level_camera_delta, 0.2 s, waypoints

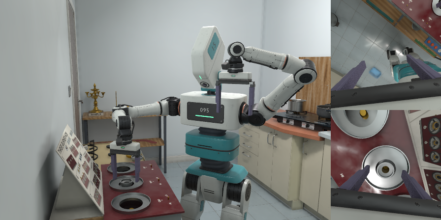R -183 537 1248, 0 100 0, -96 0 28, 100. L 293 223 1218, 0 100 -1, -85 1 53, 128. Base. Camera 638, 0 18 98, 100 1 0

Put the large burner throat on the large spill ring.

R498475518500500500500 L500500500 B500500500
